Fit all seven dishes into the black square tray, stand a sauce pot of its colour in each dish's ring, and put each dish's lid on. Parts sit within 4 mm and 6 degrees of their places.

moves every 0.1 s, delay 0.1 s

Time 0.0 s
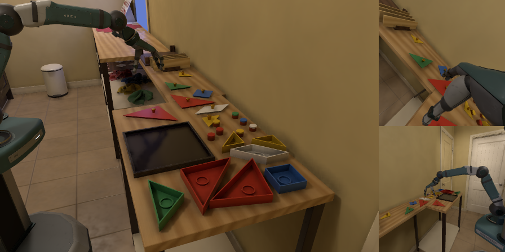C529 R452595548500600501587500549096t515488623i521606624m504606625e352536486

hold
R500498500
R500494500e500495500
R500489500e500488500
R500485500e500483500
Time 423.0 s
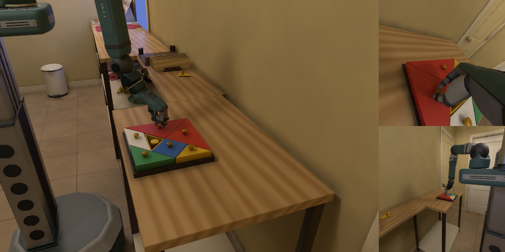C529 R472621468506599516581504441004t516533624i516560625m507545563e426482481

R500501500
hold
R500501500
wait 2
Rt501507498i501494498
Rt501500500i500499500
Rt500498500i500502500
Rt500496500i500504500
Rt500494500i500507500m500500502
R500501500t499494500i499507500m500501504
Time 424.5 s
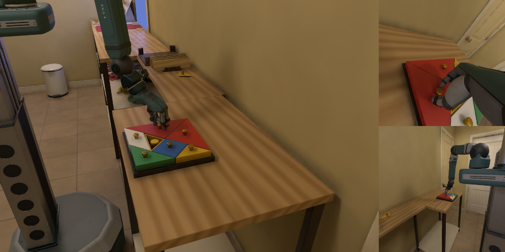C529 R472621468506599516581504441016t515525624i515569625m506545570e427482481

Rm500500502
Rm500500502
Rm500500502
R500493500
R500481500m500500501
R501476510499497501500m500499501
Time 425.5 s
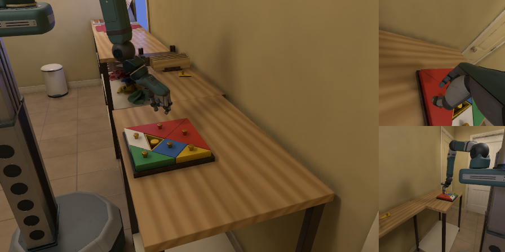C529 R473611485502599511591503459016t515525624i515569625m506543574e427472492

R507497564495478500500
R506497565495477500500
R506497566494477500500
R506497566495477499500
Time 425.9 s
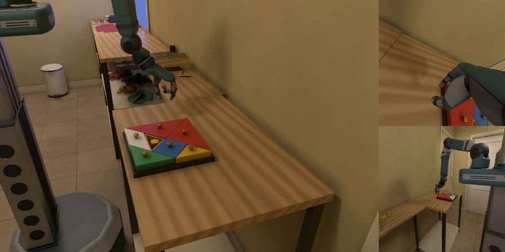C529 R476610511499600502600501493016t515525624i515569625m506543574e429471510

R506497566495478499500
R506498566495478499500
R506498566495478498500
R505497566495478498500
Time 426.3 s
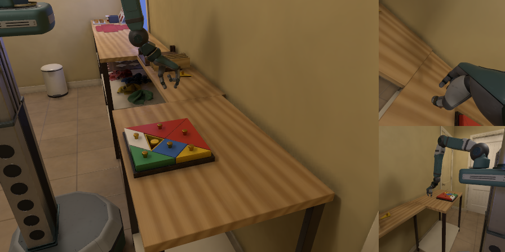C529 R478609538503600493596499526016t515525624i515569625m506543574e428471527

R504497565495479498500
R504497565495480497500
R504497565495480497500
R504497564495480497500
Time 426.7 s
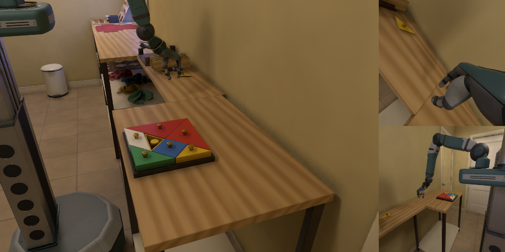C529 R480607562508599487585499552016t515525624i515569625m506543574e426472539

R504497565495481496500
R504497564496482496500
R503498564496482496500
R503497564496482496500
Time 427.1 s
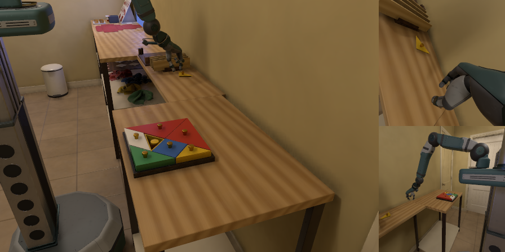C529 R483606593520597483564500577016t515525624i515569625m506543574e420477555

R503497563496483496500
R504497563496484495500
R504497563496484495500
R503498560496485495500
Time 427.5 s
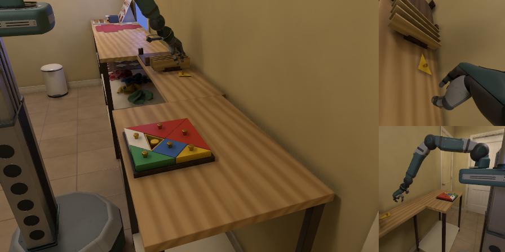C529 R485605617529594482546503589016t515525624i515569625m506543574e417483564

R502498555497487496500
R501498546498490496500
R501498534499492497500
R501499522499495498500
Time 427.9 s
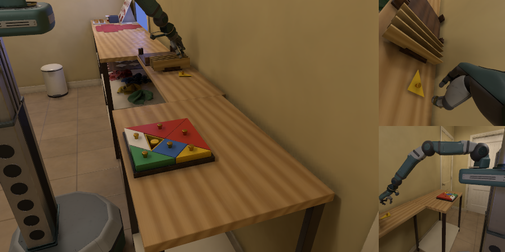C529 R486604640538591484528506596016t515525624i515569625m506543574e412498572

R500499510500498499500
hold
hold
hold
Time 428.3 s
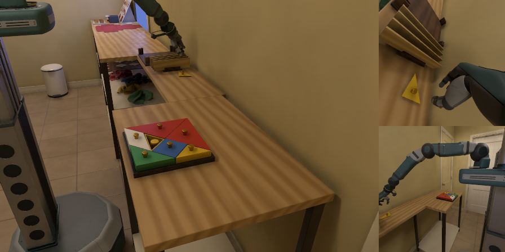C529 R486604643539591484526505596016t515525624i515569625m506543574e411500573

hold
R500502500
R500509500e500509500
R500517499e500517500
R500523499e500522500
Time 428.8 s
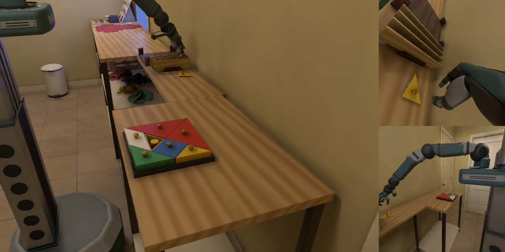C529 R486605643539591485526505596016t515525624i515569625m506543574e411502573

R500525500e500524500
R500523500e500524500
R500518500e500519500
R500510500e499511499
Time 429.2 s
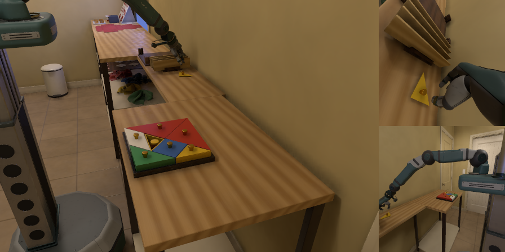C529 R486617643539591484526505596016t515525624i515569625m506543574e411514573

hold
hold
hold
hold
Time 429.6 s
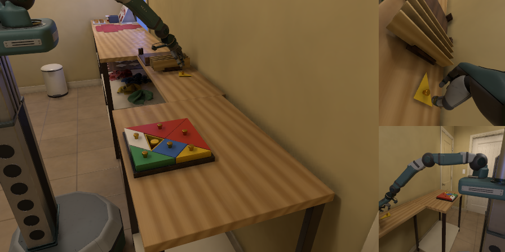C529 R486619643539591485526505596016t515525624i515569625m506543574e411515573

hold
R501511499
R502520498
R501522498
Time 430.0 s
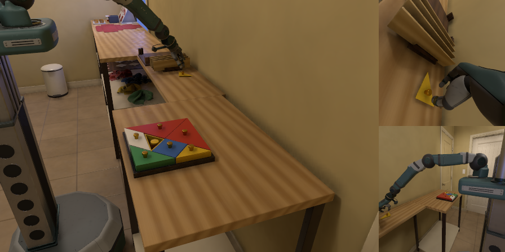C529 R486622643539591484526506596016t515525624i515569625m506543574e411516573

R500518499
R500510499
hold
R500500500
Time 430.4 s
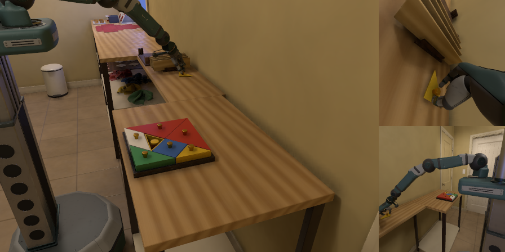C529 R487628642539591484526505596016t515525624i515569625m506543574e412524573

hold
Rt500504500i500496500
hold
Ri500495500
Rt500503500i500495500
Rt500503500i501495500
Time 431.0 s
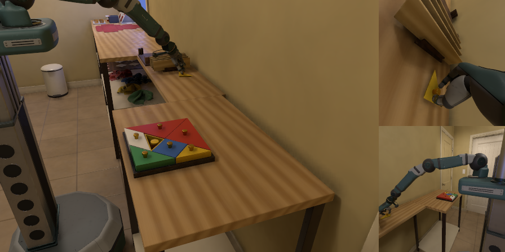C529 R487628642539591484526505596010t515529624i515564625m506543574e412524573

Ri501495500
Rt500503500i501495500
Rt500499500i500499500
Rt500503499i500496498m500500499
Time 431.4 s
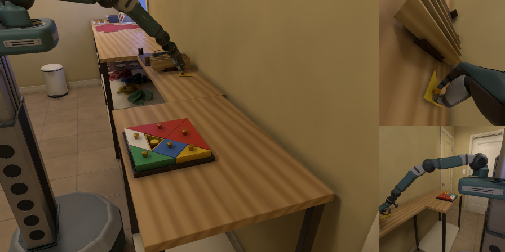C529 R487628642539591484526505596006t515530624i516560626m506543574e412524573

Rt501508498i501493497m500500497
Rt501509498i501492498
Ri501493498m500500497
Rm500500497
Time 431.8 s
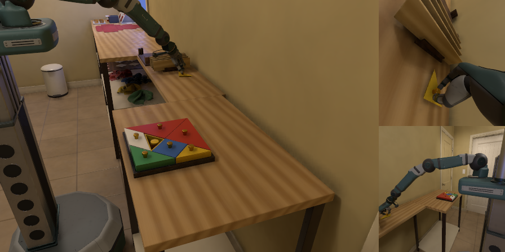C529 R487628642539591484526505596005t515531624i516559625m507543571e412524573

Rm500500497
Rt500508498m500500497
R500500500501501501500
R501500500502506504500m500500497
R502499500504512509500
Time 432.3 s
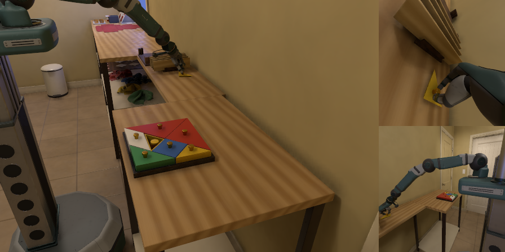C529 R487628642538591484528505596005t515531624i516559625m507543567e412525573

R503499499506518513500t501509498m500500497
R504499499508523516500
R504499499510526516500
R504500498511527515500t502508498m500501498
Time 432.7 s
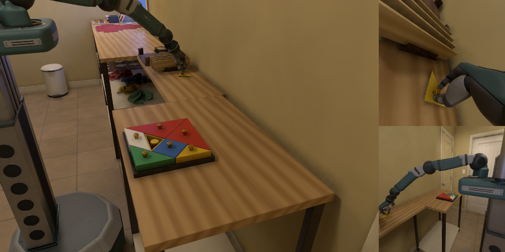C529 R487628642517597486550504587005t515532624i516559625m507544564e412528571

R503500497512527513500
R502500497514528512500
R502500496515528511500
R502501496516527509500
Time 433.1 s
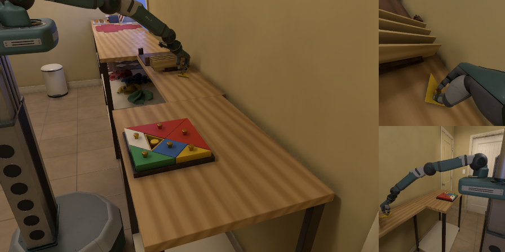C529 R487628642491599506583504555005t515532624i516559625m507545563e414528570

R501501496517525507500
R500501496516522506500
R500501496513516504500
R500501497510512503500
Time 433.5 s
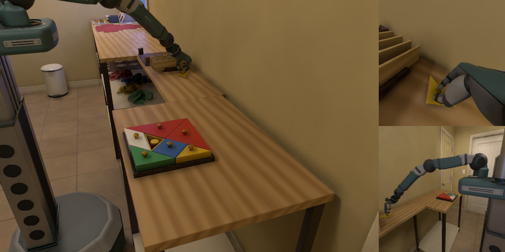C529 R488628641487594531596505527005t515532624i516559625m507545563e415524569

hold
R500500500502502500500
hold
hold
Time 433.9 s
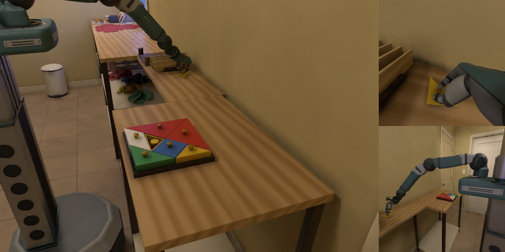C529 R488628641489590541599505516005t515532624i516559625m507545563e415522569

Rt501506498i501494498
Rt500502499i500498499
Rt500499500i500501500
Rt500497500i500503500
Rt500495500i500505500
Rt500493500i499508500m500499505
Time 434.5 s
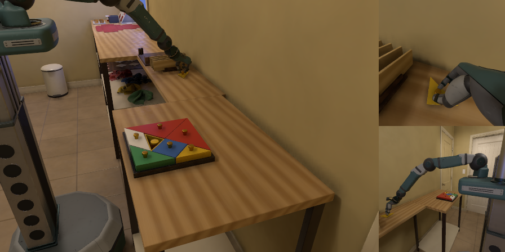C529 R488628641489590541599505516008t515530624i516561625m507545563e415522569

Rt500496500m500499504
Rt500499500m500499507
Ri500501500
hold
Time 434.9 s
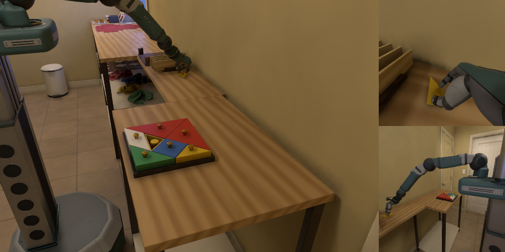C529 R488628641489590541599505516016t515525624i515569625m507543569e415522569

Rm499500502
Rm499500502
Rm500500502
R500500500499499500500m500500502
R500500501497495498500m500500502
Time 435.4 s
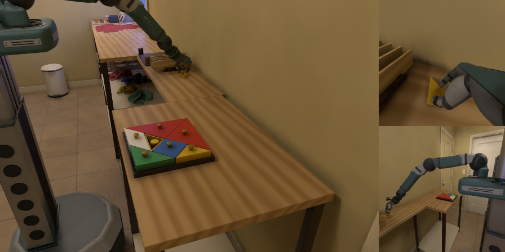C529 R488628641489591541598505517016t515525624i515569625m506543572e415522569

R499500501494491495500m500501502
R499500501493489494500
R499499501493489494500
R499499502493489494500
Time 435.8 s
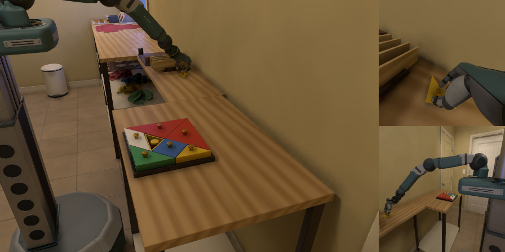C529 R487628641491595530595499531016t515525624i515569625m506543574e415523569

R500499502493489494500
R499500501493489494500
R499500501493489494500
R499499501493489494500
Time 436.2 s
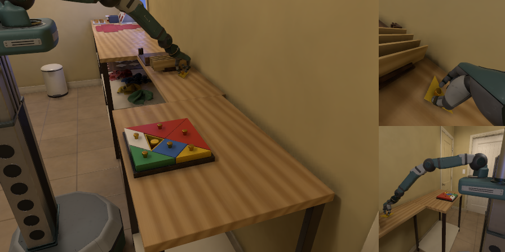C529 R487628642496598518588495548016t515525624i515569625m506544574e414523570

R499500501493489494500
R499500502493489494500
R498500502493489494500
R498500501493489494500
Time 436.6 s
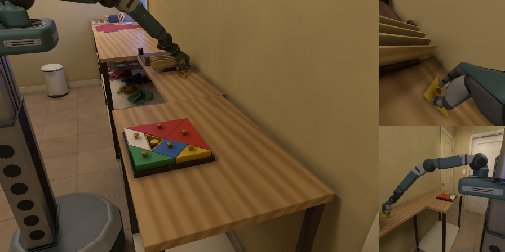C529 R487628642503600508578493563016t515525624i515569625m506544574e414523570

R499500501493489494500
R499500502493489494500
R498500502493489494500
R498499501493489494500
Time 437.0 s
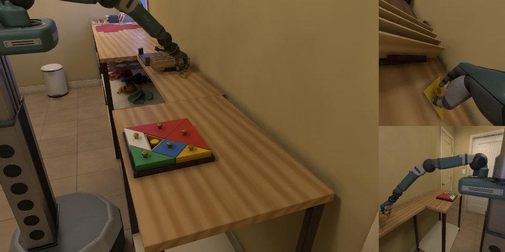C529 R487628642512599498565494576016t515525624i515569625m506544574e413524571

R499499501494489494500
R499500501494489494500
R498501501493489494500
R498500501493489494500
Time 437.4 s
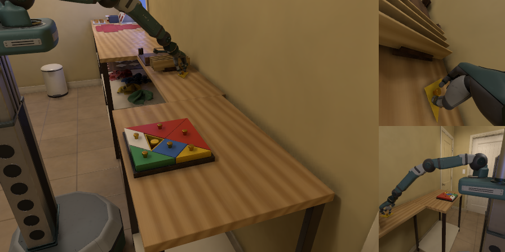C529 R487628642522597491551496586016t515525624i515569625m506544574e412524572

R499500500493489494500
R499500500494489494500
R498501501494489494500
R498500501494489494500
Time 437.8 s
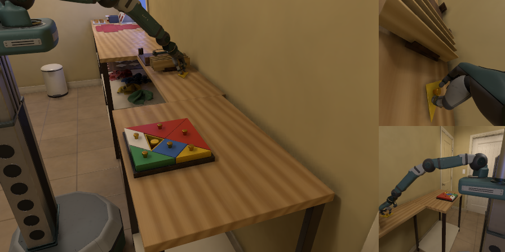C529 R487628642533593486535501594016t515525624i515569625m506544574e412524572

R498500501494490495500
R499500500496494497500
hold
hold
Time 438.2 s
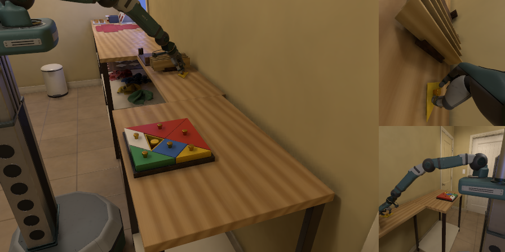C529 R486628642539591485526505596016t515525624i515569625m506544574e411524573

hold
Rt500504500i500496500
hold
Rt500504500i500496500
Rt500503500i500496500
Rt500503500i500496500
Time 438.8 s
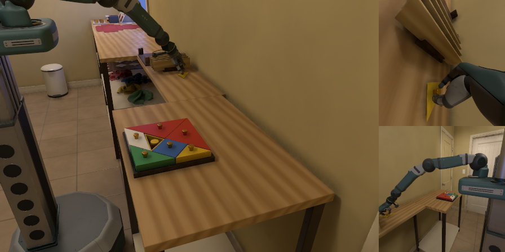C529 R486628642539591485526505596010t515529624i515565625m506544574e411524573

Rt500503500i500496500
Rt500503500i501495500
Rt500499500i500499500
Rt500503499i501496499m500500499
R500500500t501507498i501493498m500500497
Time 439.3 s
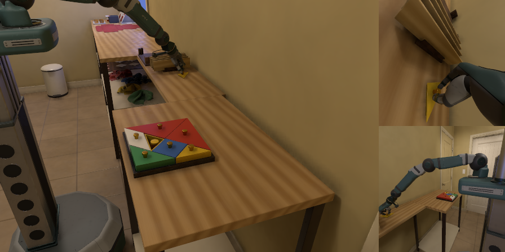C529 R486628642539591485526505596006t515531624i516560625m506544574e411524573

Rt501509497i501492497
Rt501510498m500500497
Ri501492498m500500497
Rt500509498i501492498m500500497
Rm500500497
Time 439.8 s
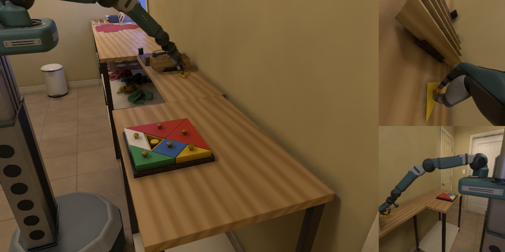C529 R486628642539591485526505596004t516533624i516560625m507544570e411524573

R501500500501503502500m500500497
R502500500503509507500
R503499499505515511500t501508498m500500497
R503499499507520515500
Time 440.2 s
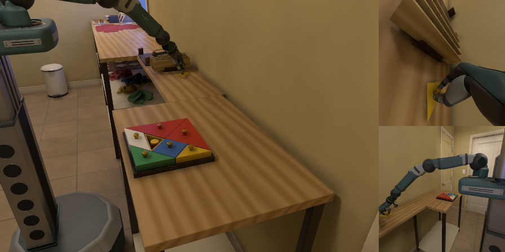C529 R487628642531594484535504594004t515533624i516560625m507544567e412526572

R504499499509524516500m500500497
R504500499510526515500t501505498i501494498m500501498
R503500498512528514500t501504499i501496499m500501500
R503500497514528513500m500500501
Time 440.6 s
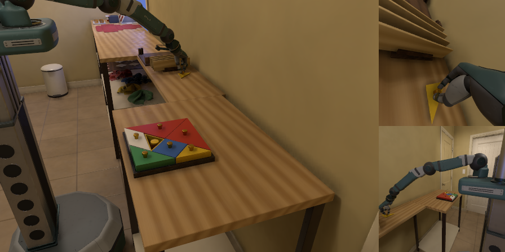C529 R487628642503600491566504575005t515532624i516560625m507545563e413530570

R502500496514528511500m500499502
R502500496516528510500t501506499
R501501496517526508500i500495498
R501501496517523507500t502506498
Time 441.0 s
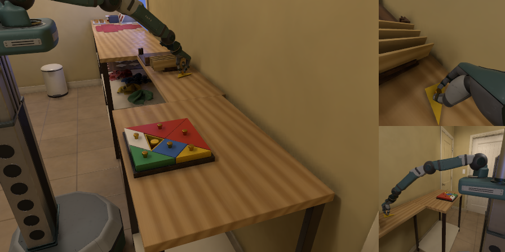C529 R487628642488598513588504547005t515532624i516560626m507544565e414527570

R500501496514519505500
R500501497512514504500i501494498m500501499
R500501498507509502500
R500500499503504501500
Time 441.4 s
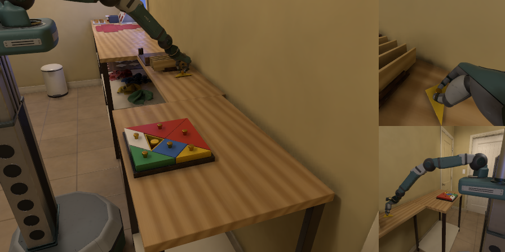C529 R487628641488592538598505520005t516532624i516560625m507544565e415522569

hold
Rt501507499
Rm500500499
Rt500504499i500497499
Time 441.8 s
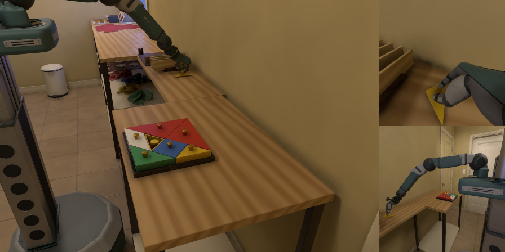C529 R487628641488591541598505517005t516532624i516560625m507545565e415522569

Rt500500499i500499500m500500501
Rt500497500i500502500m500500501
Rt500496500i500504500
Rt500495500i500505500
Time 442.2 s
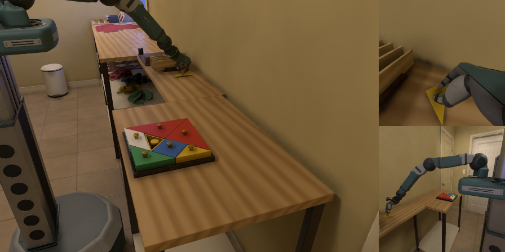C529 R487628641488591541598505517007t515531624i516561625m507545565e415522569

R500500500m500500501
Ri500503500m500501503
Ri500502500m499499507
Ri500502500
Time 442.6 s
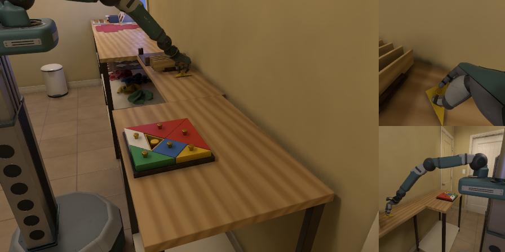C529 R487628641488591541598505517015t515526624i516566625m507545567e415522569

Rm500500503
Rm500500502
Rm500500502
Rm500499503
R500500500498497499500
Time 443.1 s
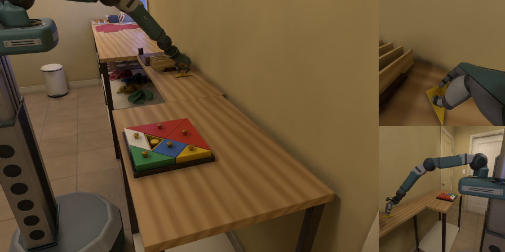C529 R487628641488591541598505517015t515526624i516568625m506544573e415522569

R500500501495493497500
R500499501493491496500
R500499501493490496500
R500499502493489496500
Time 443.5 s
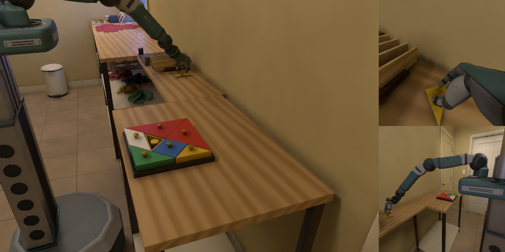C529 R487628641489594532596502527015t515526624i516568625m506543574e415522569

R499500502492489496500
R499500501492489496500
R500500501493489496500
R500499502493489496500
